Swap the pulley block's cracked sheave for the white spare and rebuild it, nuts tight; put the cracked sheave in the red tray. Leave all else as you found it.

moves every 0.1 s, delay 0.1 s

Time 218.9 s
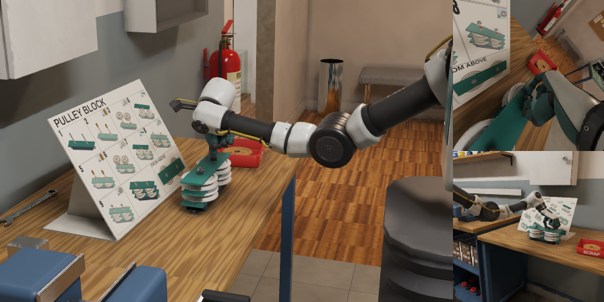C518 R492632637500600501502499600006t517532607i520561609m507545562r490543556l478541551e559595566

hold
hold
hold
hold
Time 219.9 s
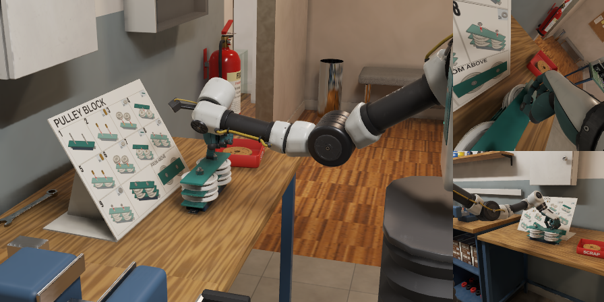C518 R492632638500600501501499600000t524544600i519556606m507545562r490543556l478541551e558594566

hold
Rt497506497i503484491
Rt495502500i502488492m500500501r500500501l500500501
Rt497490505i500502498m500499505r500497503l501498502
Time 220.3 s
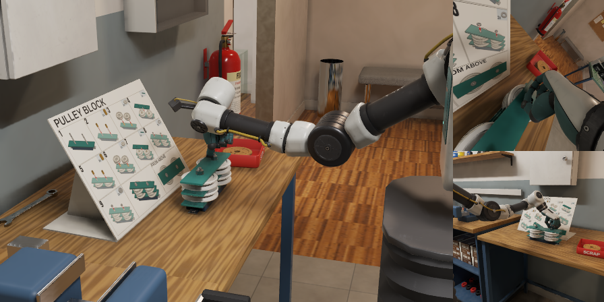C518 R492632638500600501501499600000t523545602i519556608m507545562r490543556l478541551e558595566

Rt497475505i497516499m500499508r500497506l501498505
Rt494472505i498520500m500498509r500499505l501498507
Rt494475502i497517501m499499507r500500504
Rt495489500l500500503
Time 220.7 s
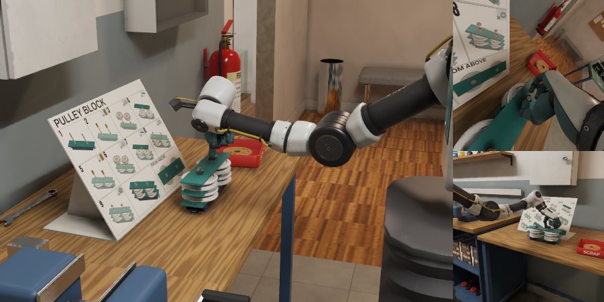C518 R492632636500600501502499600017t520525607i518570607m507544570r490540561l479539556e559595566

Rt498498500i498502500r500500502
Rr500500502l500500501
Rr500500502
Rr500500502
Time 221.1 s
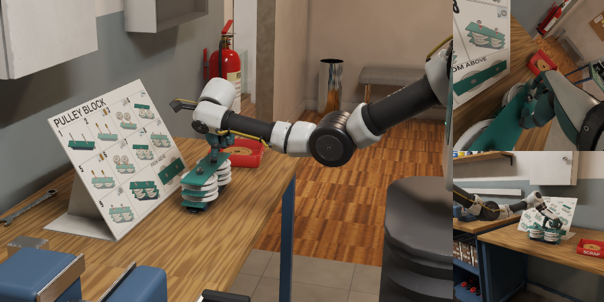C518 R492632637500600501501499600030t515516607i516578608m506543574r490540565l478539559e558595566

hold
hold
R501492499500501500500
R502482498
R504473498
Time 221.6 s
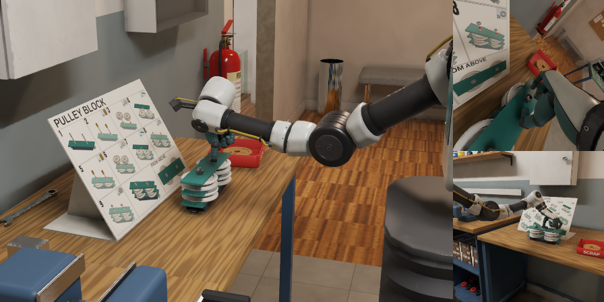C518 R492629637500600501502499600030t515516607i516577608m506543574r490540566l478539559e558594566

R507470497500499500500
R511472496500494500500
R515476495500488500500
R520480493500484500500
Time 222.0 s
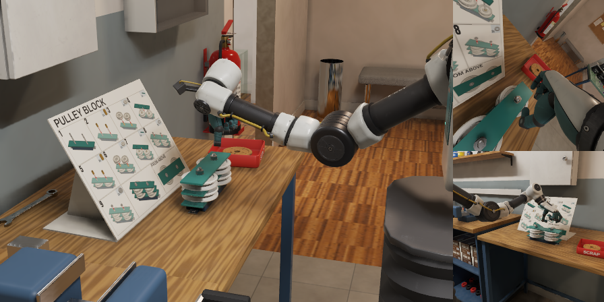C518 R495620636499600501497499600030t515516607i516577608m506543574r490540566l478539559e560595567

R523482492500483500500
R524483492500483500500
R523484492500483500500
R520485492500485500500
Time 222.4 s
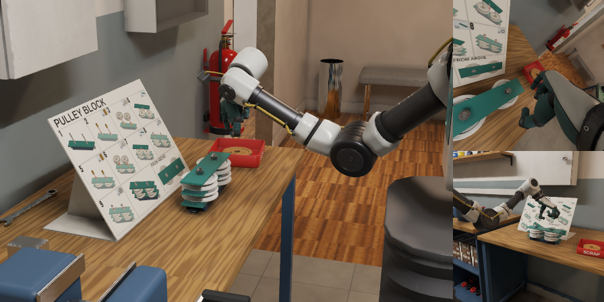C518 R505613633499600501470499596030t515516607i516577608m506543574r490540566l478539559e574603573

R515488493500489500500
R509492495499493499500
hold
hold
